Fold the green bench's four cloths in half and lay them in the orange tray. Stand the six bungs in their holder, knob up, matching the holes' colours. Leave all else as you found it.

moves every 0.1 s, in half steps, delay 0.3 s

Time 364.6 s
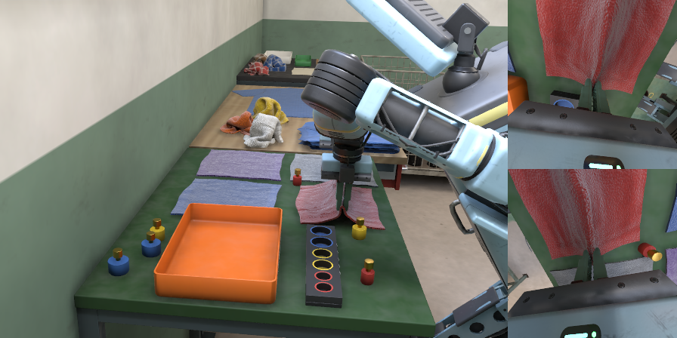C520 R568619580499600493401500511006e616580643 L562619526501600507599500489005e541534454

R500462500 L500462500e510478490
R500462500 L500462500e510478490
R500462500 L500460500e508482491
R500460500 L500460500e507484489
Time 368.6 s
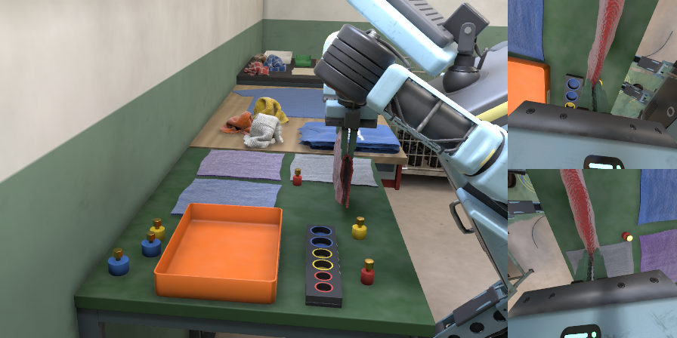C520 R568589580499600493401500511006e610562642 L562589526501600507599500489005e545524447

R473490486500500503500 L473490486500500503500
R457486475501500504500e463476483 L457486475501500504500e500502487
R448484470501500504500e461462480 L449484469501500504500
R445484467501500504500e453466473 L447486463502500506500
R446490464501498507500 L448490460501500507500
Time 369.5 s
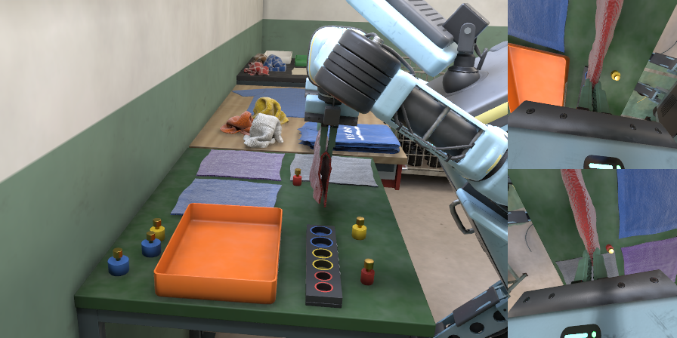C520 R553585571494600494401495510006e597556636 L547585517495600508599506489005e544525436

R448500457499500506500 L451500458501500507500
R448500457499500506500 L449500459501498507500e506504462
R449500459501500507500 L448500457501498507500
R449500459501500507500 L449498459501500507500
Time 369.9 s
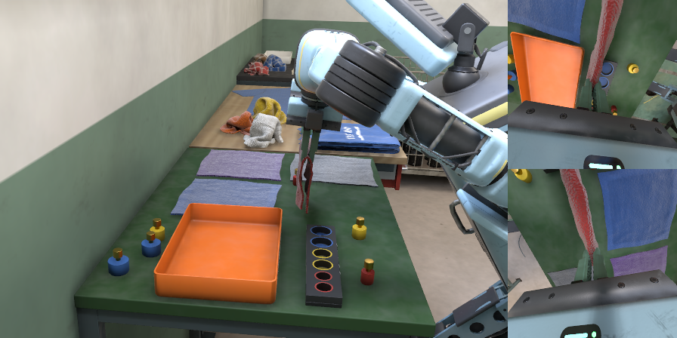C520 R541585562490599494401490510006e586554629 L536585508491599508599510489005e544528426

R449500456501500507500 L449500459501500507500
R448500457501498507500 L448500457501500507500
R448498457501498507500 L448500457501500507500
R448498457501500507500e471488457 L451500458501498507500
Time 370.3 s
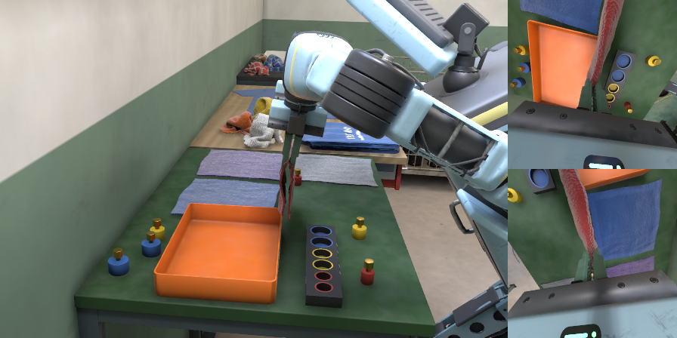C520 R530585553486599495402486510006e577553620 L525585499486599509598514490004e545530418

R448500457501500507500 L451500458501498507500
R448500457501500507500 L449500459501500507500
R448500457501500507500 L448500457501500507500
R448500457501500507500 L448500457501500507500e508506478
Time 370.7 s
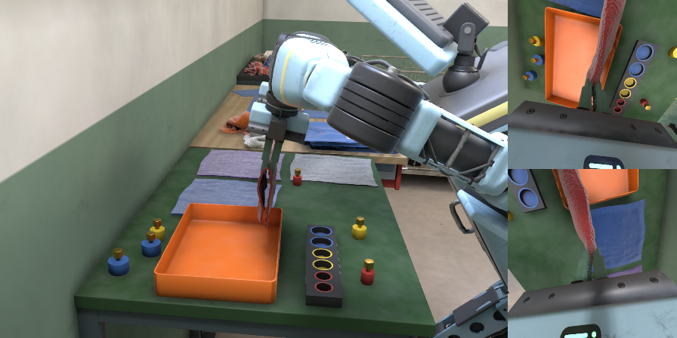C520 R519585544481598495402481510006e569552610 L513585489482598509598519491004e546533411

R449500459501500507500 L448500457501500507500
R449498459501500507500 L449498459501500507500
R448498457501500507500 L449500459501498507500
R448500457501498507500 L448500457501498507500
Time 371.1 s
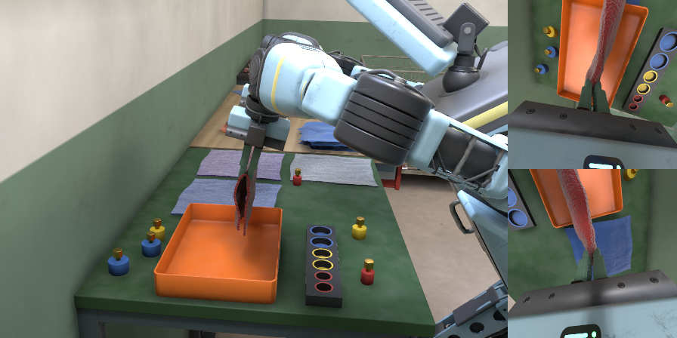C520 R507586535477597496403477509006e563551600 L502585480477597509597523491004e547536405

R448500457499498508500 L448500457501500507500
R449500459499500508500 L449500459501500507500
R450504460501500507500 L453504461501500507500
R454510462501500507500 L456510464501500507500
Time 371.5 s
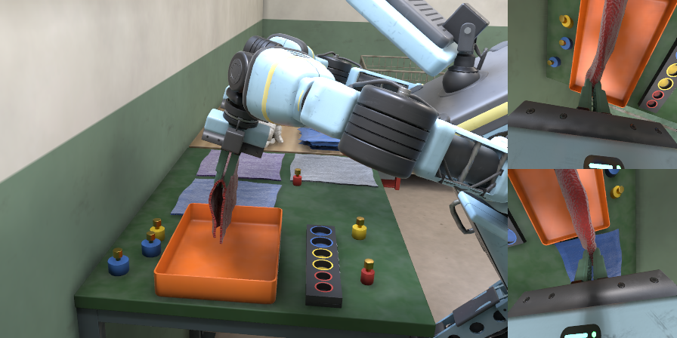C520 R496585526472596496404473508006e559551588 L491585471473596510596528491004e548538401

R462524469501500507500 L462522469501500507500
R468536477 L468534477499498506500e501512492
R478542485499500506500 L478542485499500506500
R486542488499500506500 L484544490499500506500
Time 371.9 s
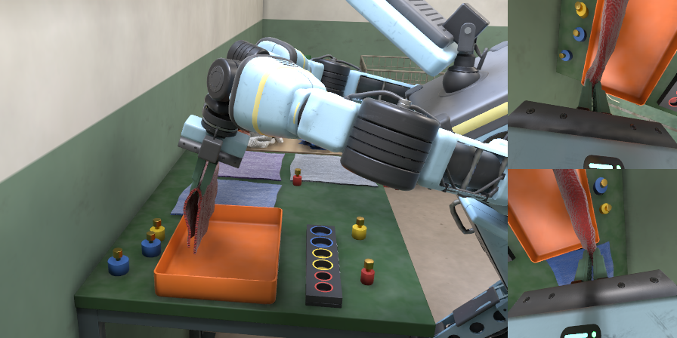C520 R486587517467594496406468508006e556551575 L481587463469594510594532491004e548541398

R491536495 L491536492
R493526495500500503500 L495524497
R496512498 L497514500501500502500
L500504500
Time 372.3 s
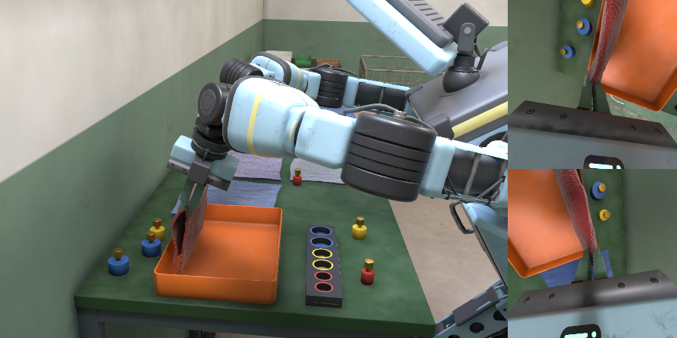C520 R481596514465593496407465508006e554556570 L476596460465593510593535492004e548545397

hold
hold
hold
hold
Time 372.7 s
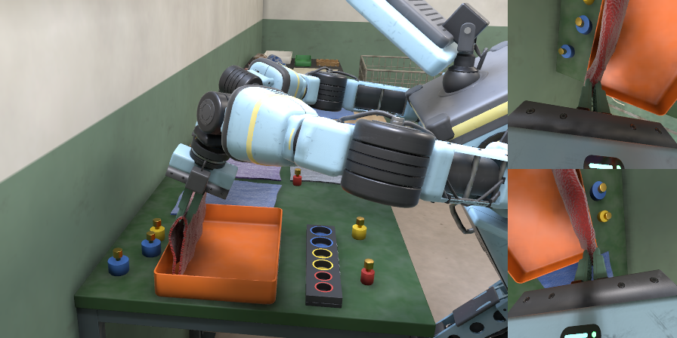C520 R481598514464593496407464508006e554558570 L476598459465593510593536492004e548547396

hold
hold
hold
hold
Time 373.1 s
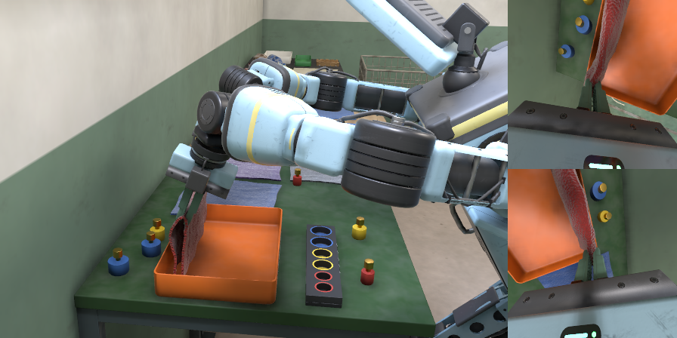C520 R481598514464593496407464508006e554558570 L476598459465593510593536492004e548547396

hold
hold
hold
hold
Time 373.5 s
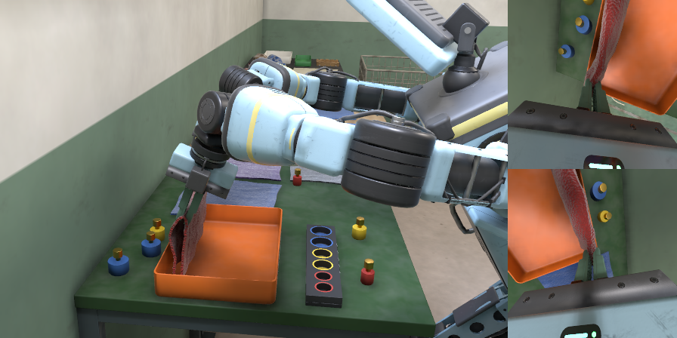C520 R481598514464593496407464508006e554558570 L476598459465593510593536492004e548547396

hold
hold
R496506501 L496506501
R494514502501500502500 L493514501500500503500
R496522501500500503500 L494520499
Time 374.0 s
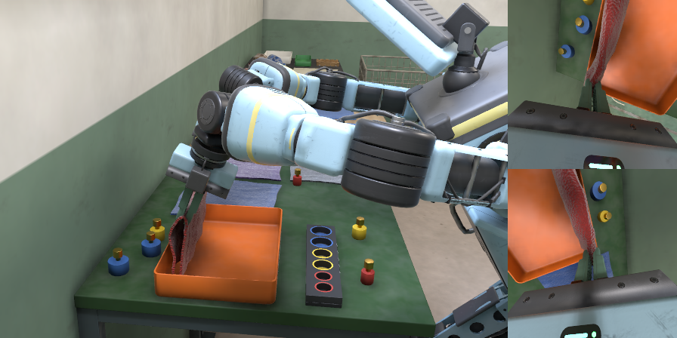C520 R481598514464593496407464508006e554558570 L476598459465593510593536492004e548547396

R502522499501500504500 L502522499501500504500
R510520500 L512522498501500504500
R519520498500500503500 L519520498501500504500
R523522500500500503500 L522520498501500504500
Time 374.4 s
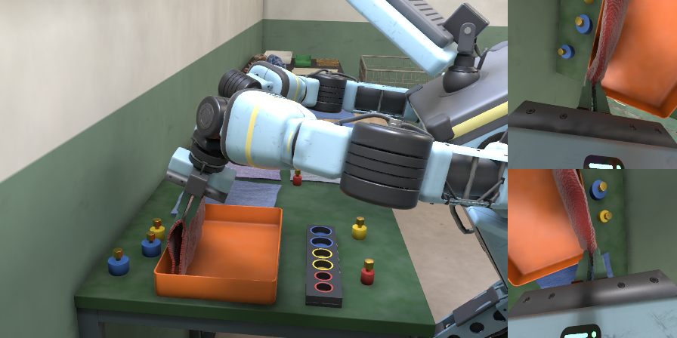C520 R480601514463593496407463508006e554560570 L475601459464593510593537492004e547548396

R524522498501500504500 L522520498
R522520498501500504500e502502519 L522520498500500503500
R522520498500500503500 L522520498499500506500
R522518498500500503500 L522522498
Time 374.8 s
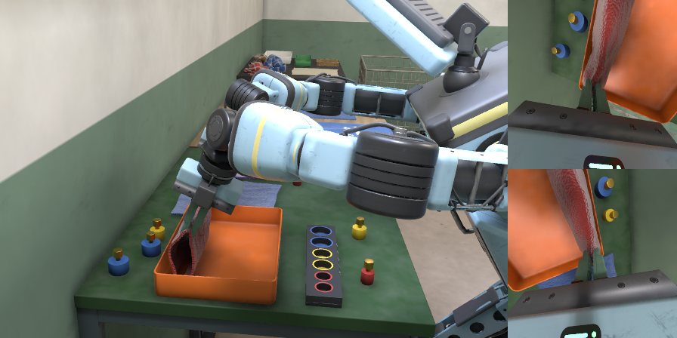C520 R483605514461592497408461508006e554562574 L479605459461592511591540492004e549550393

R523520497501500504500 L522520498501500504500
R522520498501500504500 L522520498501500504500e510502487
R523520500501500504500 L522520498501500504500
R523520500501500504500 L522520498499500506500
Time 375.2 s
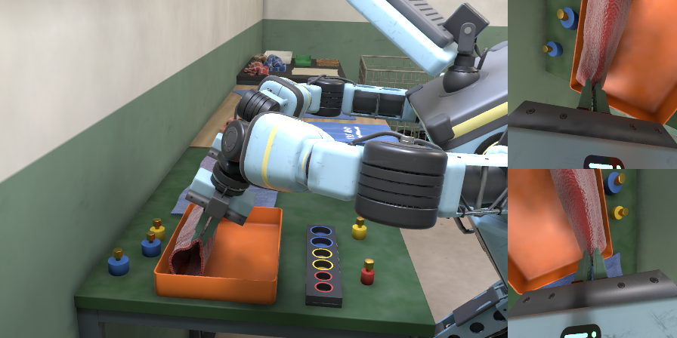C520 R488610513458591497409458508006e555563578 L483610459459591511590542492004e551551390

R522520498500500503500 L523520497499500506500
R522520498500500503500 L523520497501500504500
R522520498501500504500 L522520498501500504500
R522522498501500504500 L522520498501500504500
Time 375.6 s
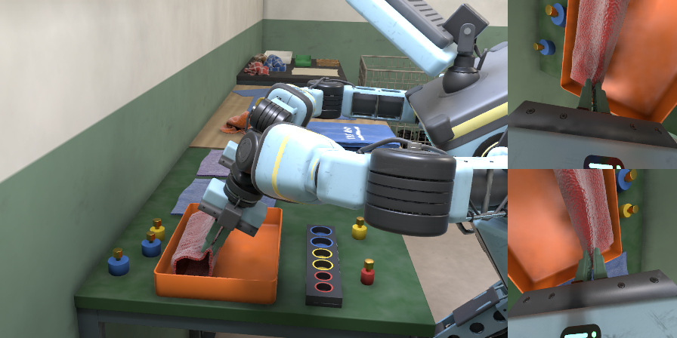C520 R493614513455589497411455508006e555566581 L488614458456589511589545492004e553553387

R522522498501500504500 L522520498499500506500
R522520498501500504500 L522520498
R522518498501500504500e503532507 L522520498501500504500
R523520500500500503500e505542509 L522520498501500504500
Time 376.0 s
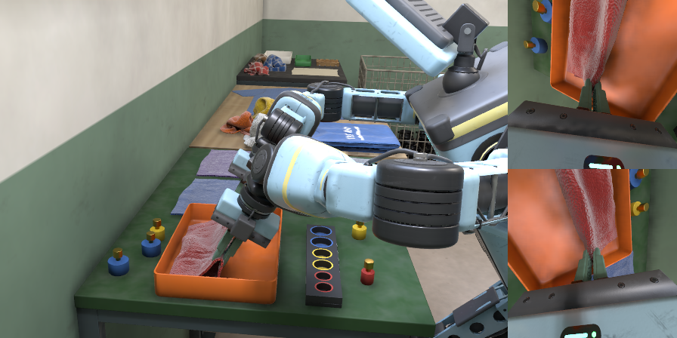C520 R498618512452588498412452508006e556568584 L493618458453588511588548492004e555555384

R522520498498500504500e506546508 L522520498501500504500
R519518498499500506500e507546505 L519518498501500504500
R517516499e507542502 L517516499501500504500
R513512500501500502500e506532501 L514512499500500503500
